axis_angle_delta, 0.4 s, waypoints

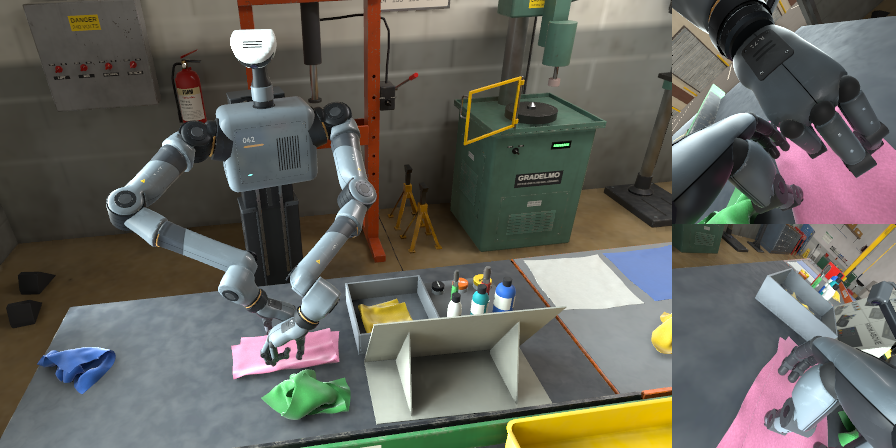R 501 -81 853, 1 0 -100, 18 98 0, 50, tips 17 13 124, 27 80 125, 6 80 125, -13 40 66. L 586 -95 852, 1 0 -100, 18 98 0, 50, tips 17 -14 124, 27 -80 124, 6 -80 125, -13 -41 67. Base. Camera 1518 -219 1782, -83 24 -50, 30 95 -4

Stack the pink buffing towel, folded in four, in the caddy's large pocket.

right position: 0.0 0.0 -1.6; rotation: -0.01 -0.28 -0.96 0.2; gripper: 5.1; thumb: 0.0 0.0 0.0; index: 0.0 0.0 0.0; middle: 0.0 0.0 0.0; ring: 0.0 0.0 0.0
left position: 0.0 0.0 -1.6; gripper: 5.0; thumb: 0.0 0.0 0.0; index: 0.0 0.0 0.0; middle: 0.0 0.0 0.0; ring: 0.0 0.0 0.0
base: 0.0 0.0 0.0
